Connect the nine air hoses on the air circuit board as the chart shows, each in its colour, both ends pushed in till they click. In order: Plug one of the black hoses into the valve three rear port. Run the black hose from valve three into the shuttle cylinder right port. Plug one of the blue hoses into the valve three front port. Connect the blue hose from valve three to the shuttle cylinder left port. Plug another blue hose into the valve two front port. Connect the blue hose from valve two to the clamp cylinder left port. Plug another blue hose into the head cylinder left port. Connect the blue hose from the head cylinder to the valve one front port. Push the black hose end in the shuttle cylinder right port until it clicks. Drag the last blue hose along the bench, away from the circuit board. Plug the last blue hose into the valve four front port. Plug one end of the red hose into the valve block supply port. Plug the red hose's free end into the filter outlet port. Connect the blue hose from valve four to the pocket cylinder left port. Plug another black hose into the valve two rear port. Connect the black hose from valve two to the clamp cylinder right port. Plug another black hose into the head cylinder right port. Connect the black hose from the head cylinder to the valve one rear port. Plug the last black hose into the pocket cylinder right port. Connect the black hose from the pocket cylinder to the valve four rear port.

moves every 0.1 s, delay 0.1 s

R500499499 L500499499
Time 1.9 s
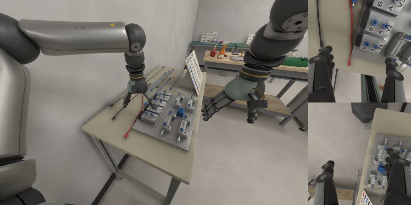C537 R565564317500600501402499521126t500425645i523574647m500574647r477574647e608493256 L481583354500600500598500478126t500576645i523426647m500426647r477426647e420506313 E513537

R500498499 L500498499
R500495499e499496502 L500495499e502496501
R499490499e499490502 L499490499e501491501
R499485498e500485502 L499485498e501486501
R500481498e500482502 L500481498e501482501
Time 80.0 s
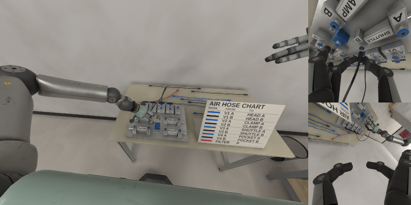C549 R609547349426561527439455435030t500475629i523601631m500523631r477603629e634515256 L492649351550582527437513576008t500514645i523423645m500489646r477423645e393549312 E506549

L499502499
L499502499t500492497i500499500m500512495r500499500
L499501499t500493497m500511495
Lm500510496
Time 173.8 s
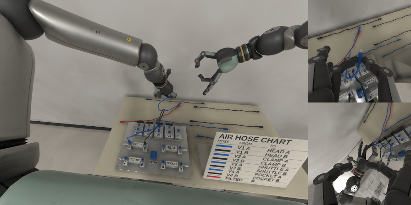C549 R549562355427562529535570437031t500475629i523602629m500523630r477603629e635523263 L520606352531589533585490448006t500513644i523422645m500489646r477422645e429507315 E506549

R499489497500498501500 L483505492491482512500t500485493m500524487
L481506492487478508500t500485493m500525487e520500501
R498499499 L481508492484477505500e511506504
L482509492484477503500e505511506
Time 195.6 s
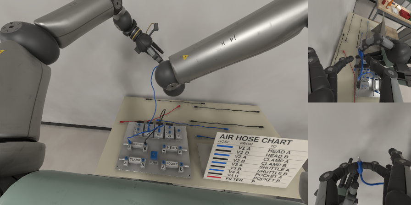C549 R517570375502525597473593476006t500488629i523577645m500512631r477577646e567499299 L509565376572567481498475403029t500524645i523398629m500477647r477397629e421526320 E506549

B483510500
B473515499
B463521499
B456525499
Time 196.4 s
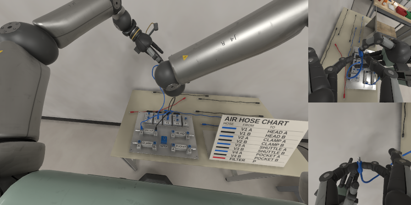C549 R517570375502525597473593476006t500488629i523577645m500511631r477577646e566499299 L509564375572567481498475403029t500524645i523398629m500477647r477397629e420526320 E506549

B444532499
B446531499
B450528499
B456525500
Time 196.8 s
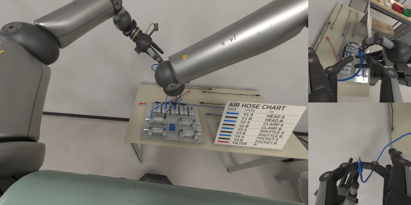C549 R517570375502525597473593476006t500488629i523577645m500511631r477577646e567499300 L509564376572567481498475403029t500524645i523398629m500477647r477397629e421526321 E506549

B464521500
B472516500
B482510499
B492505500
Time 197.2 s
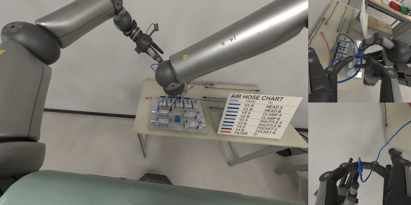C549 R517570376502525597473593476006t500488629i523577645m500511631r477577646e568500301 L510564376572566481498475403029t500524645i523398629m500477647r477397629e423526322 E506549

hold
hold
hold
hold
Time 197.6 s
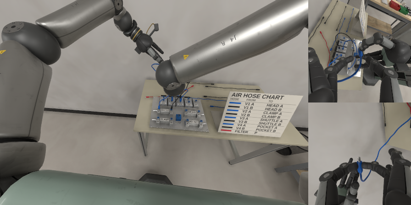C549 R517571376502526597473593476006t500488629i523577645m500511631r477577646e567499299 L510565376572567481498474403029t500524645i523398629m500477647r477397629e421526320 E506549

hold
hold
hold
hold
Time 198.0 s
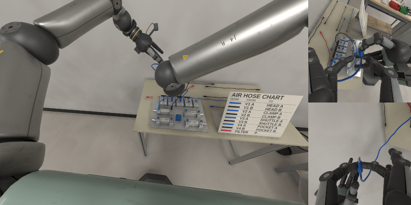C549 R517570375502525597473593476006t500488629i523577645m500511631r477577646e567499299 L509564376572567481498475403029t500524645i523398629m500477647r477397629e421526321 E506549

hold
hold
hold
L502500496
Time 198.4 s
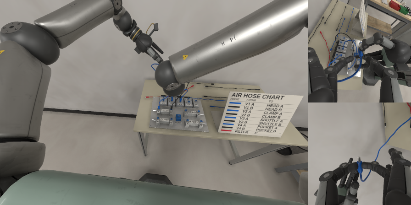C549 R517571375502525597473593476006t500488629i523577645m500511631r477577646e567499299 L509565376572567481498475403029t500524645i523398629m500477647r477397629e421526320 E506549

L505503496
L508507496
L510509496
L510508496
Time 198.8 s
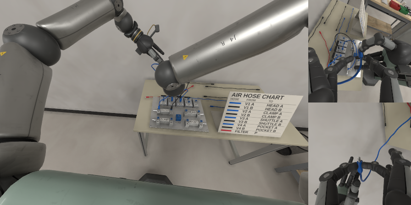C549 R517570375502525597473593476006t500488629i523577645m500511631r477577646e567499299 L511566375572567481498475403029t500524645i523398629m500477647r477397629e421527321 E506549

L509506496
L507504496
L504503496
hold
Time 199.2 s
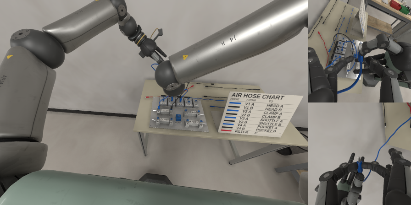C549 R517571375502525597473593476006t500488629i523577645m500511631r477577646e567499299 L515569374572567481498475403029t500524645i523398629m500477647r477397629e421530322 E506549

hold
Lt500498500m500502500
Lt500494500m500505500
hold
Lt500494500m500505500
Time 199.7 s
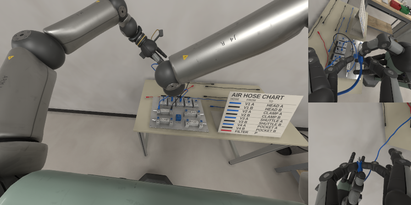C549 R517570375502525597473593476006t500488629i523577645m500511631r477577646e567499299 L515570374572566481498475403027t500523645i523398629m500479647r477397629e421530322 E506549

Lt500494500m500505500
Lt500494500m500505500
Lt500494500m500505500
Lt500500499m500506500
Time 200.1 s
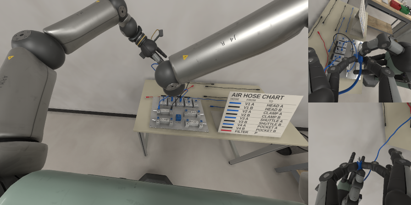C549 R517570375502525597473593476006t500488629i523577645m500511631r477577646e567499299 L515570374572566481498475403014t500517645i523398629m500484647r477397629e421530322 E506549

Lm500506500
Lt500496499m500504499
Lt500491497i500502502m500509495r500502502
Lt500489497i500506505m500510495r500506505
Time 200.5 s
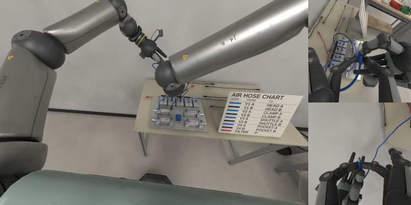C549 R517570375502525597473593476006t500488629i523577645m500511631r477577646e567499299 L515570374572567481498475403010t500516645i523398629m500488647r477397629e421530322 E506549

Li500508506m500511495
Lt500491497i500507506m500512495r500507505
Li500506505m500513494r500506505
Lt500490496i500507505r500507505
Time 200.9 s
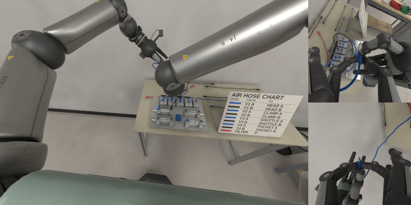C549 R517570375502525597473593476006t500488629i523577645m500511631r477577646e567499299 L515570374572567481498475403007t500513645i523405635m500488647r477403634e421530322 E506549

Lm500514494r500507504
Li500504502r500507504
Lm500515493r500507504
Lt500489496r500507504
